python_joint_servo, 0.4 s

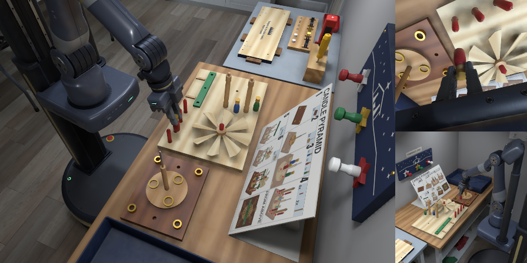R joints 2 18 106 4 41 -12, 464 -6 159, 26 3 -97, -12 99 0, 17. Torso joints 479. Base. Camera 811 -456 774, -33 55 -77, 86 51 0
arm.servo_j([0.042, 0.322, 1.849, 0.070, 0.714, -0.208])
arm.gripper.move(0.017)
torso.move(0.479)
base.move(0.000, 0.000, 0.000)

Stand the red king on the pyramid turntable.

arm.servo_j([0.297, 0.424, 1.789, 0.152, 0.693, -0.523])
arm.gripper.move(0.009)
